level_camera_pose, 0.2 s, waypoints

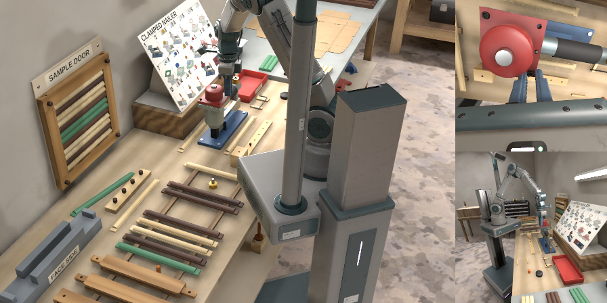R -3 986 1687, 0 100 0, 16 0 99, 12. Base. Camera 1179, 0 59 81, 100 1 0
R499746672500600500516500599012 B500500500

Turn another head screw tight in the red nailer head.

R499746672500600500467500594021
